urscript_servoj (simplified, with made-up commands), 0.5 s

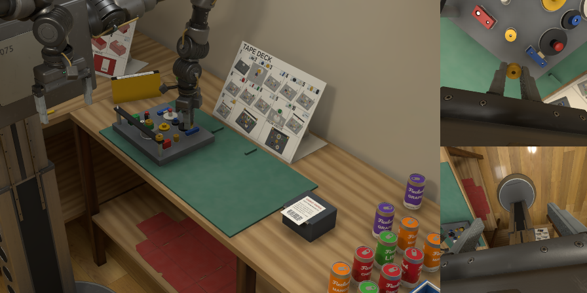R joints 130 7 -86 128 -69 35 -141, 316 -30 534, 0 0 -100, 0 -100 0, 110. L joints -29 97 -66 116 5 -21 116, 70 562 111, 0 0 -100, -42 91 0, 23. Torso joints 926. Base. Camera 1506 -687 1335, -59 57 -57, 70 72 0
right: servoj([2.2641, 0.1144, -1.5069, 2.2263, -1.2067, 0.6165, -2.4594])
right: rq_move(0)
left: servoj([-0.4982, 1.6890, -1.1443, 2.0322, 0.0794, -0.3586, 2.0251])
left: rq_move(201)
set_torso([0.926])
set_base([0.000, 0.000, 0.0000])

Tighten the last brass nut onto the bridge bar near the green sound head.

right: servoj([2.2649, 0.1148, -1.5053, 2.2287, -1.2061, 0.6162, -2.4565])
left: servoj([-0.7447, 1.5342, -1.5298, 2.1465, 0.8023, -0.4554, 2.1821])
left: rq_move(255)
set_base([0.000, 0.000, 0.0002])
